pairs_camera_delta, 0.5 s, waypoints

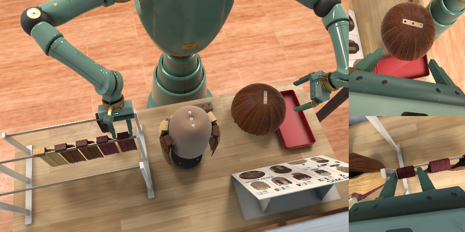R -184 61 989, 9 78 62, -98 19 -10, 48. L 488 -80 1115, -49 29 82, 18 -88 43, 110. Base. Camera 1205, 0 -43 -90

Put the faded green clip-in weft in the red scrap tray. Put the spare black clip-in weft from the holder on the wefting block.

R: position x=-28 y=-44 z=+4 rotation rx=-2.2 ry=+0.3 rz=-0.2 | L: position x=-16 y=-12 z=-12 rotation rx=-2.4 ry=+3.6 rz=+1.1 grip=-27 | base forward=+0 left=+0 turn_left=+0.0
